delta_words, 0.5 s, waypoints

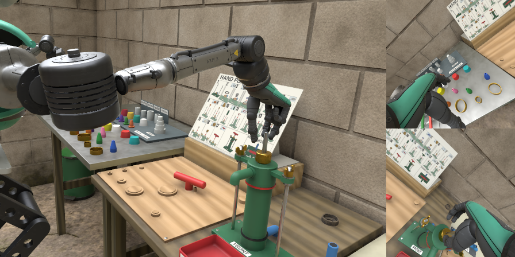R 172 215 734, 1 100 -2, 76 0 65, 37, tips 12 21 124, 24 71 124, 5 73 124, -10 42 57, -22 41 52. L -441 259 1294, 0 100 0, -81 0 -59, 96, tips 15 12 123, 21 -106 124, 4 -106 125, -12 -107 122, -28 -104 102. Camera 501, 2 27 96, 100 -6 0

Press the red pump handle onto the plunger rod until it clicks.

R left 2 up 4 away 6 tipaway 0 open 6t502497501i499504501m501502501r500499507l502497506 L right 1
